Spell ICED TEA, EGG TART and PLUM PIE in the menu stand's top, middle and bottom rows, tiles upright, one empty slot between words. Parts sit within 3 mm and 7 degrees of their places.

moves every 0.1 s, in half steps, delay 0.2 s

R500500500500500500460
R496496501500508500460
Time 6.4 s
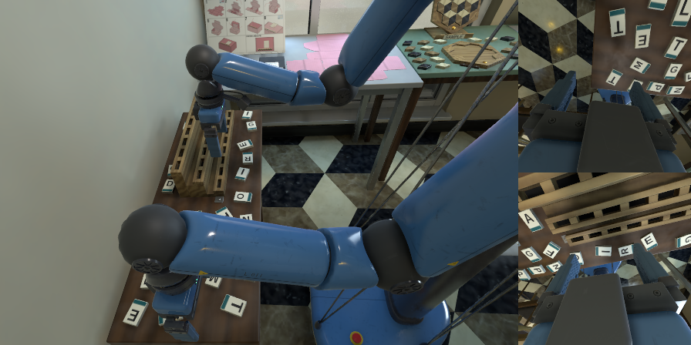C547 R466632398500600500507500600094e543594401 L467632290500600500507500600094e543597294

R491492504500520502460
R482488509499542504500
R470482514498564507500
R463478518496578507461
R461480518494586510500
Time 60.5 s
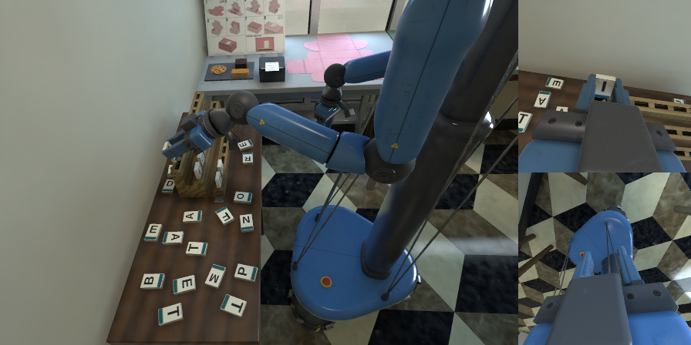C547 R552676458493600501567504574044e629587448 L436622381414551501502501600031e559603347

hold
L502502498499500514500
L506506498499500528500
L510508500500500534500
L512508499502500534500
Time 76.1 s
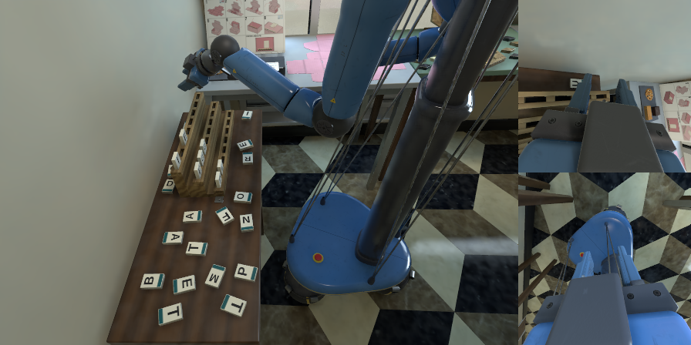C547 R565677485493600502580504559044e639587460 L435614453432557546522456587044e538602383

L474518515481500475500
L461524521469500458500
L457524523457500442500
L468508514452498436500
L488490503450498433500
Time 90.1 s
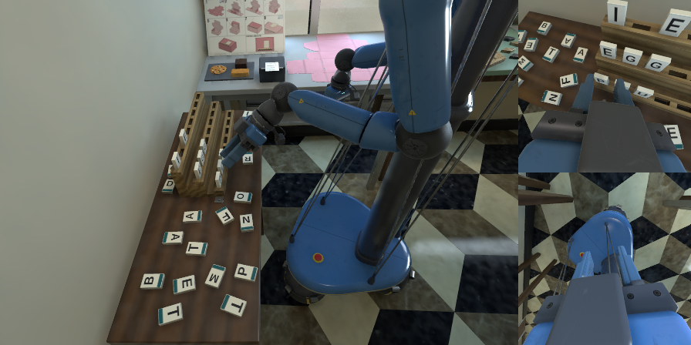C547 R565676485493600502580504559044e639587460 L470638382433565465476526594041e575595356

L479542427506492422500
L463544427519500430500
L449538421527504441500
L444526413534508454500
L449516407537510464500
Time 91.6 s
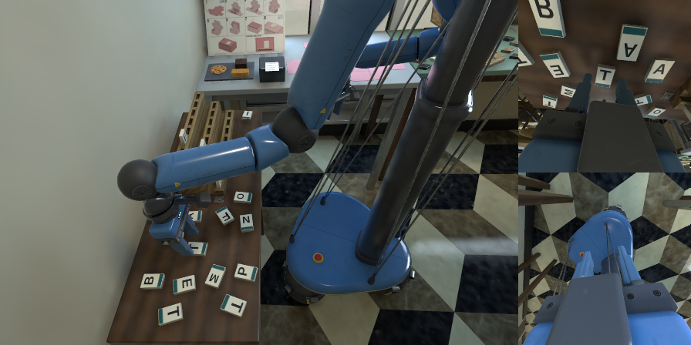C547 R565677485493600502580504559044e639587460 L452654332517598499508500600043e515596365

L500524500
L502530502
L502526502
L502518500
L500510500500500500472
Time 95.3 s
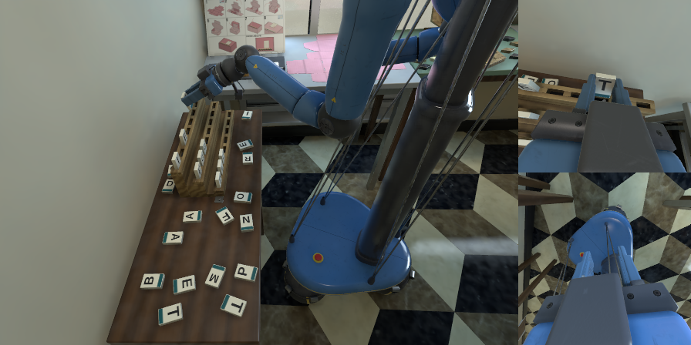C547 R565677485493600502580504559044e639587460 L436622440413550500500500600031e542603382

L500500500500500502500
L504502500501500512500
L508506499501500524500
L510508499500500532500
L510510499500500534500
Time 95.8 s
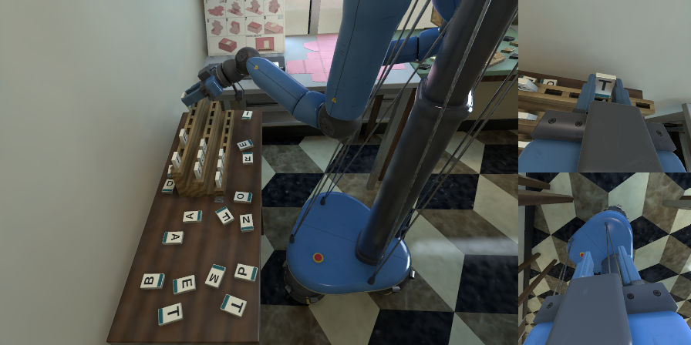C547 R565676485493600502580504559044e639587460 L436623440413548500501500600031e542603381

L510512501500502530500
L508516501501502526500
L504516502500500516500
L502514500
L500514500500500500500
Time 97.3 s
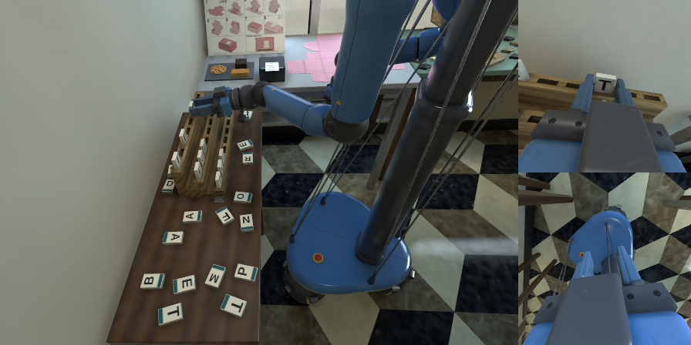C547 R565676485493600502580504559044e639587460 L439631440402517501501500600041e545603378

L512492501
L524478499502500500500
L527458473508490497500
L523442442517478492507
L507448412530468490500
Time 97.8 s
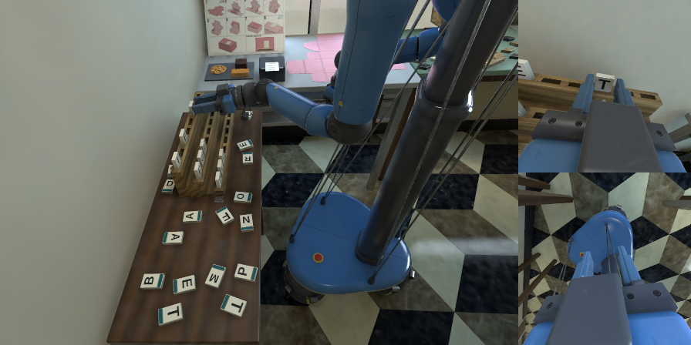C547 R565677485493600502580504559044e639587460 L443628440402518500500499600037e546603377

L490466388538460487500
L485482375544454485500
L490492372546450486500
L498502373550446486500
L504510373554444488500
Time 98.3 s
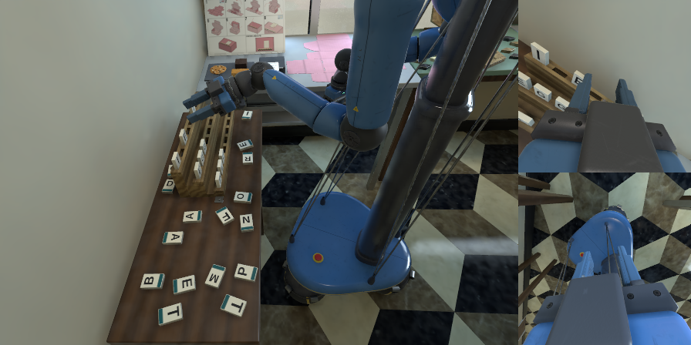C547 R565676485493600502580504559044e639587460 L443618412409534475464469588044e552602371

L509516374558442491500
L515524379562438491500
L516530387563436496500
L513534395563436498500
L510540401560436501500
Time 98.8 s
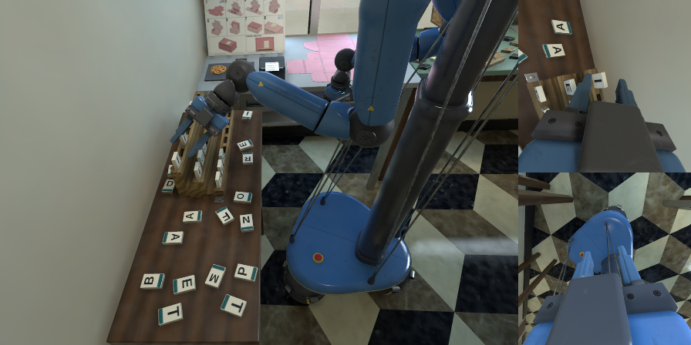C547 R565676485493600502580504559044e639587460 L444621381431559459428442538044e557602373

L508542406560434505500
L505546408560434507500
L503544408557434509500
L504544406555434513500
L502542403554432517500
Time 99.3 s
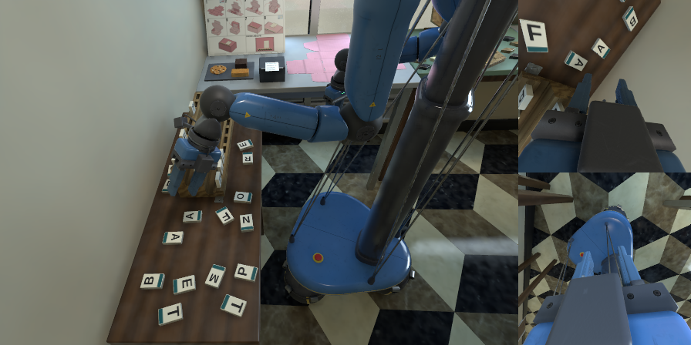C547 R565676485493600502580504559044e639587460 L447634351454583467435444448044e552603378

L504540400552432519500
L511538397550432518500
L515538397548434520500
L516538401542440519500
L515534425531456514500
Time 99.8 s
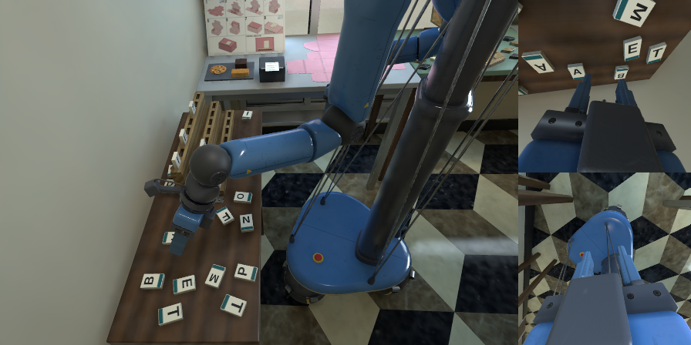C547 R565676485493600502580504559044e639587460 L449645324456588484493479402044e543603376

L511530457517474508500
L506518483505488505500
hold
hold
hold
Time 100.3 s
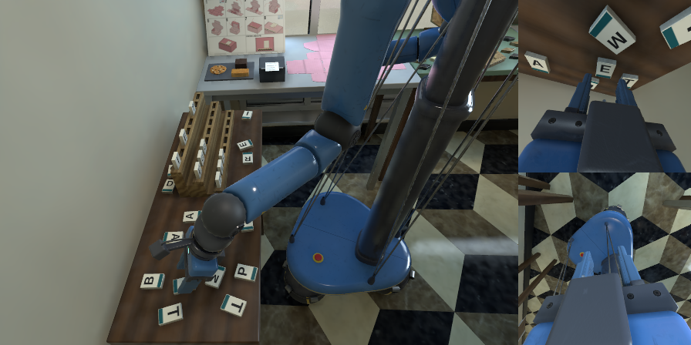C547 R565676485493600502580504559044e639587460 L452653310451586489524501403044e538602371

L500516500
L498530502
L498530502
L500526502
L500516500
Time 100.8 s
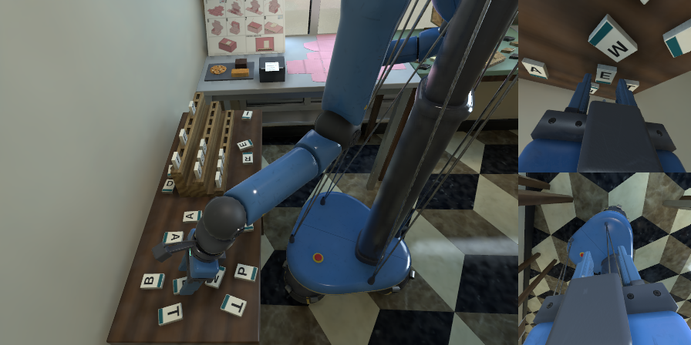C547 R565676485493600502580504559044e639587460 L452656310451586488524500403044e539602372

L500508500500500500472
hold
hold
hold
hold
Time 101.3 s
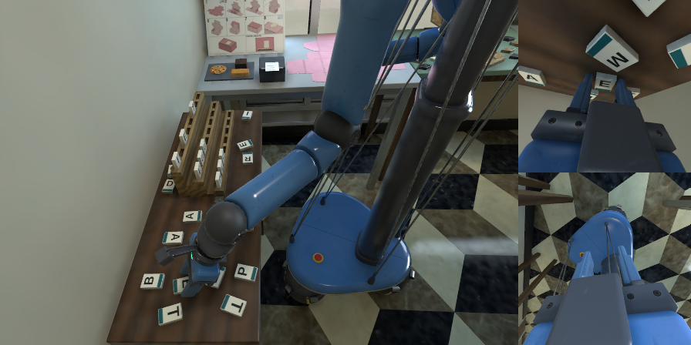C547 R565676485493600502580504559044e639587460 L451660310451586488523500403034e538602371

hold
L500498502
L493486507496506498500
L484470514490514497500
L465452536481534494500
L448444560471552488500
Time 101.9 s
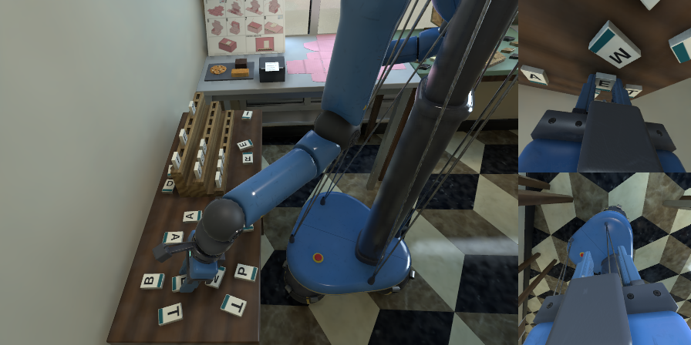C547 R565676485493600502580504559044e639587460 L450658311452587488520498402030e538602372

L440442577463562487500
L439444587461566489500
L442448594461568489500
L448450596459568489500
L454452599459564491500
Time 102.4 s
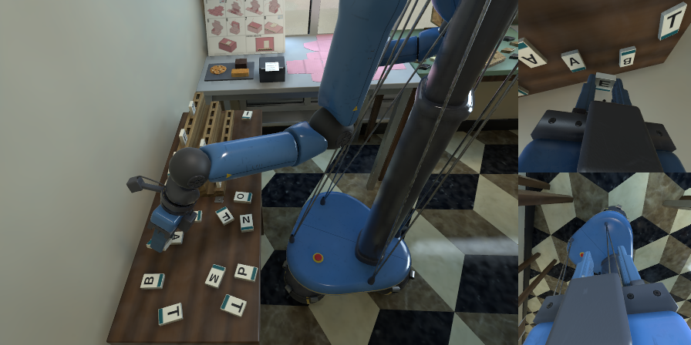C547 R565677485493600502580504559044e639587460 L436643330454587485467467411030e535602373

L459454604461564493500
L467456607460564495500
L470458609460562497500
L478462612458560497500
L484462615458558497500
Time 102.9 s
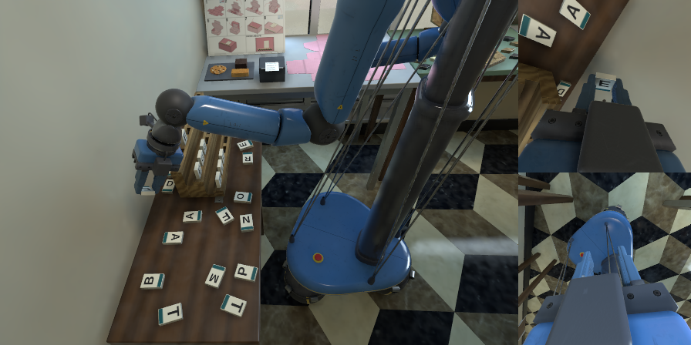C547 R565676485493600502580504559044e639587460 L424630359449584480423446466030e531602376

L490466616460558499500
L496468616460558501500
L504470617459556503500
L510474618459556505500
L516478617457554505500
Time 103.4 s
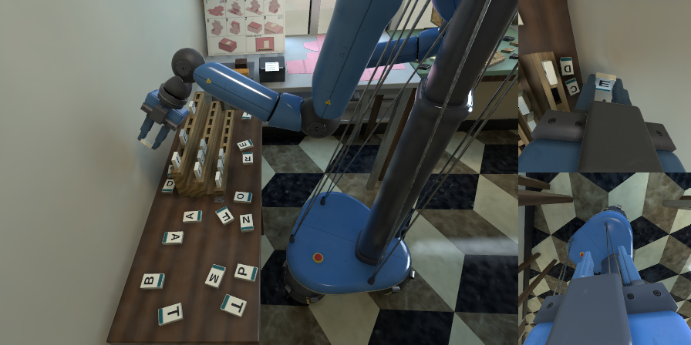C547 R565676485493600502580504559044e639587460 L421621392438576479423447534030e530602382

L522480618457554507500
L530482619459554509500
L536488615458552511500
L542492614460550511500
L547498611460550513500
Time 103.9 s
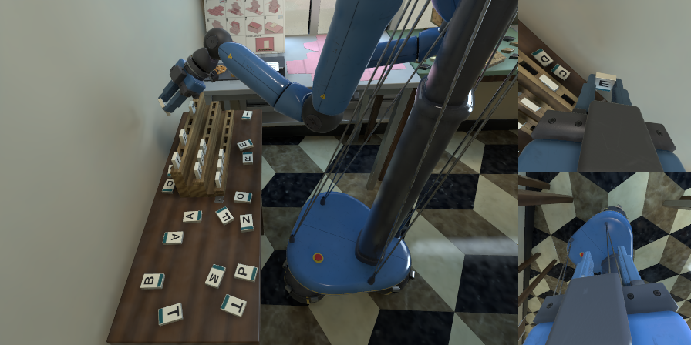C547 R565676485493600502580504559044e639587460 L427615425424563485458469585030e533602387

L548516601464546514500
L546532586470538514500
L530538552483524508500
L510538517494510501500
L500524500
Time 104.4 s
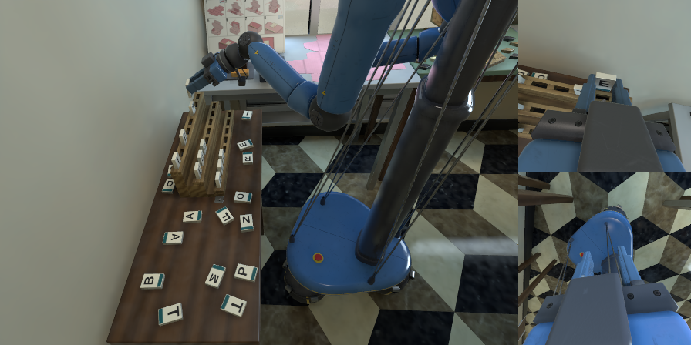C547 R565677485493600502580504559044e639587460 L440619452413550500499499600030e537602388

L500508498500500500500
L500500498
hold
L500500500
L500506500
L500512500
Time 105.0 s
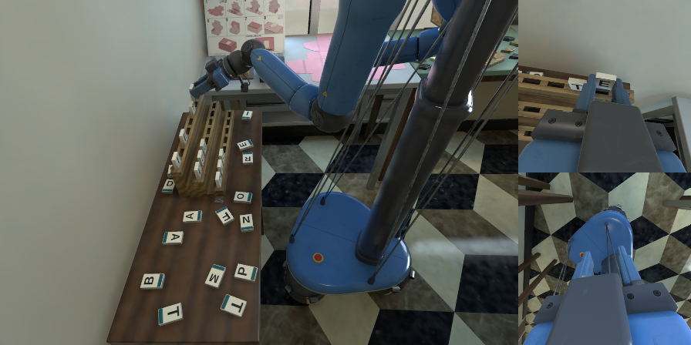C547 R565676485493600502580504559044e639587460 L440623452413550501501500600030e538602388

L500516498
L500518498
L500518500
L500514500
L500514500
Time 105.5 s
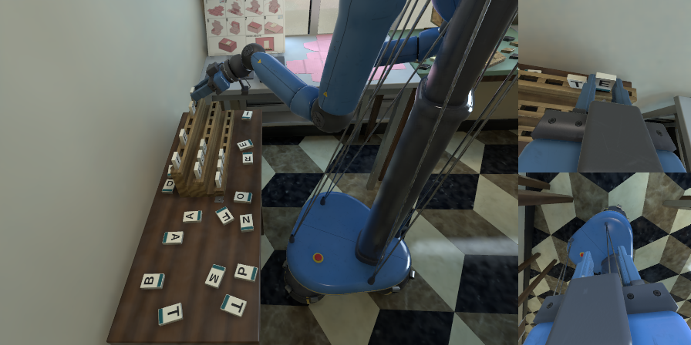C547 R565676485493600502580504559044e639587460 L440626452413550501501500600030e539602387

L500516500
L500514500
L500508500
L500504500
hold
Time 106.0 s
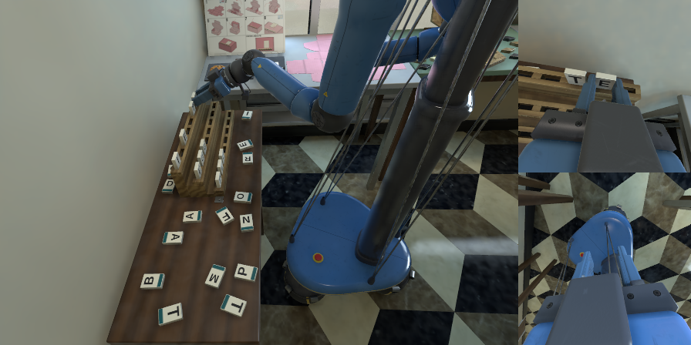C547 R565676485493600502580504559044e639587460 L440630452413550501501500600030e539602387

hold
L500500500500500500510
L500500500500500500506
hold
hold
L506492499
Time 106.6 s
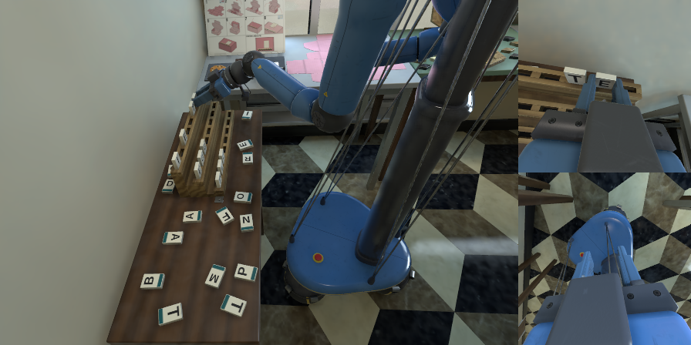C547 R565676485493600502580504559044e639587460 L440631452413550501501500600030e539602387

L516478500
L518454488506492497500
L510428467517480494500
L493422441530466490507
L468438413542450483500
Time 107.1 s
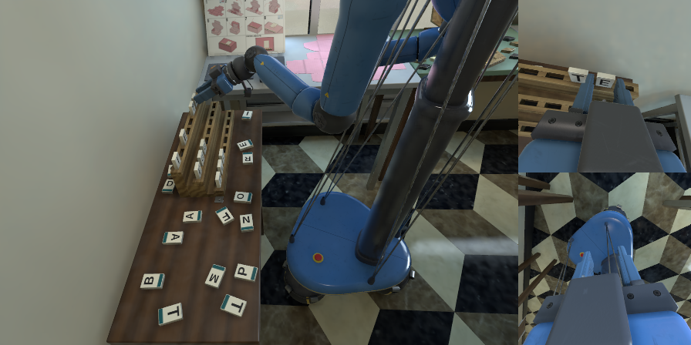C547 R565677485493600502580504559044e639587460 L443628452414550501500500600036e540602386

L452456395551440482500
L449470387555436483500
L456482384556436485500
L462492380556434489500
L469504377556434491500
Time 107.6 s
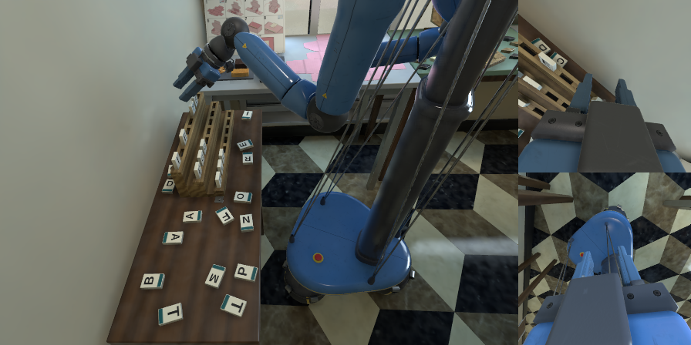C547 R565677485493600502580504559044e639587460 L435611428426566486452463580043e535602387

L475514378555434493500
L480524381553432494500
L486536383553432496500
L496546387553432498500
L504552388550432500500
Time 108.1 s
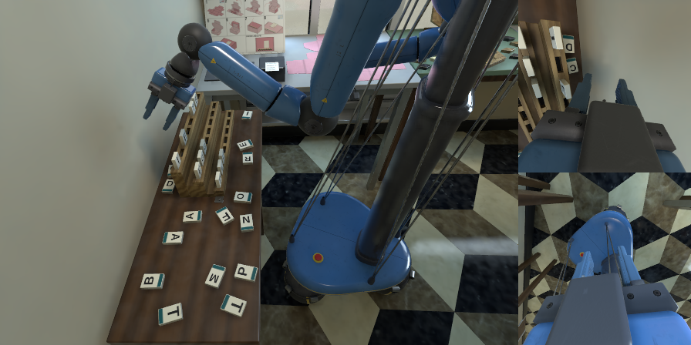C547 R565676485493600502580504559044e639587460 L427613394443580484418443509043e529601383

L511558393550432502500
L517564397550430502500
L524568402550430502500
L532572405550430504500
L537576414548430504500
